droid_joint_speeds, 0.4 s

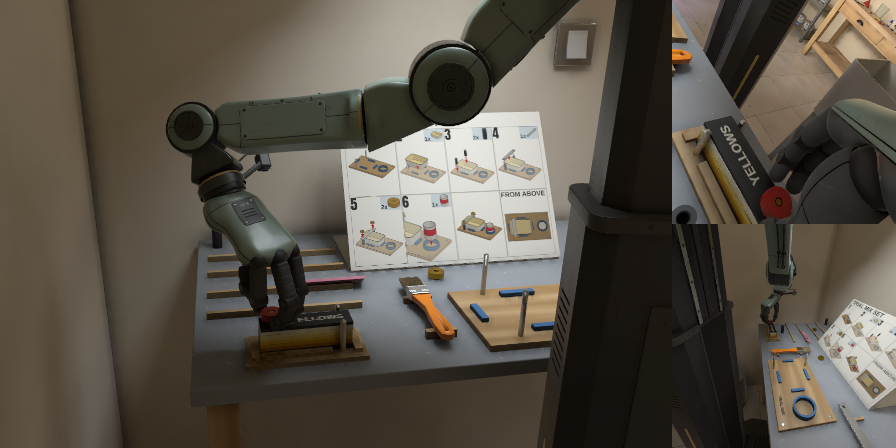R joints -92 35 49 25 -112 -133, -4 486 74, 2 -2 -100, -65 -76 0, 35, tips 19 29 149, 31 83 150, 8 83 150, -13 48 80. Torso joints 824. Base. Camera -764 297 472, 93 12 -33, 13 -99 1

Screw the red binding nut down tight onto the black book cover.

[0.03, -0.04, 0.07, 0.06, 0.03, 0.14, 0.81, 0.000, 0.002, 0.000, 0.000, -0.016, 0.000, 0.000, -0.016, 0.000, 0.000, 0.000, 0.000, 0.000, 0.000, 0.000, 0.000]
